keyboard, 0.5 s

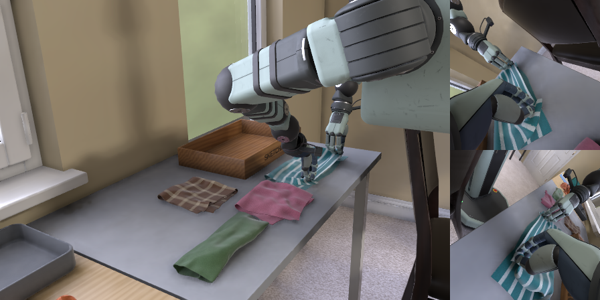R 338 448 1243, 9 99 9, -58 13 -81, 0, tips 14 36 102, 18 48 105, 3 48 105, -10 45 102. L 212 463 1076, 8 100 4, -55 8 -83, 0, tips 13 -36 103, 18 -48 105, 4 -47 105, -10 -46 102. Base. Camera 1223, -1 33 94, 100 4 0

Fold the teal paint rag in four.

R> d3 r2 w4 j1 z19 thumb -1 -14 1 index 0 10 0 middle 0 8 1 ring 0 8 0 L> a3 s4 i1 j1 z17 thumb 0 8 0 index 0 -8 0 middle 0 -8 0 ring 0 -8 0
